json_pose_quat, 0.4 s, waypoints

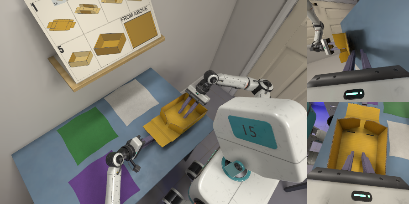R 399 -179 43, 6 64 -77, 100 -9 0, 30. L 421 46 45, -7 -87 -49, 5 49 -87, 21. Base. Camera 183 332 969, 36 -41 -84, -73 -69 2
{"right": {"position": [0.399, -0.179, 0.043], "rotation": [0.228, -0.695, -0.634, -0.251], "gripper": 0.030}, "left": {"position": [0.421, 0.046, 0.045], "rotation": [0.020, -0.040, -0.862, 0.506], "gripper": 0.021}, "base": [0.000, 0.000, 0.000]}

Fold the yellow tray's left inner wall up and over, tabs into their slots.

{"right": {"position": [0.401, -0.178, 0.029], "rotation": [0.230, -0.693, -0.636, -0.250]}}
